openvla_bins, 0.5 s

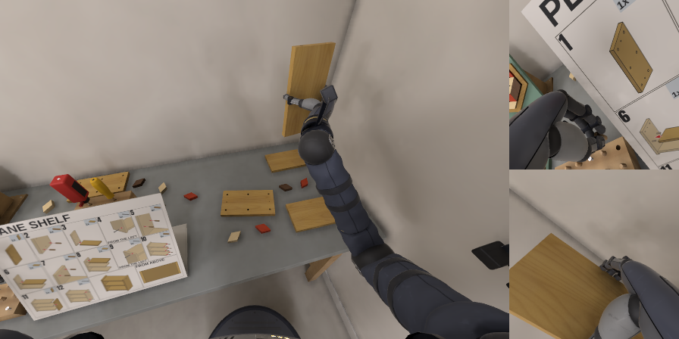R 142 -219 523, -42 -67 62, 91 -31 28, 96, tips 15 -10 121, 21 119 116, 3 119 116, -13 119 115, -28 112 97. L -694 292 496, -1 68 73, 33 69 -64, 0, tips 16 -41 125, 24 -56 126, 6 -52 125, -10 -40 64, -21 -40 58. Base. Head 0 47. Camera 673, 0 -68 -73

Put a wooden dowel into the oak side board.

128 128 128 128 128 128 255 127 128 128 128 128 128 128 128 128 128 128 128 128 128 128 129 47 78 128 128 128 0 128 128 128 128 128 128 128 128 128 128 128 128 128 128 128 128 128 128 128 128
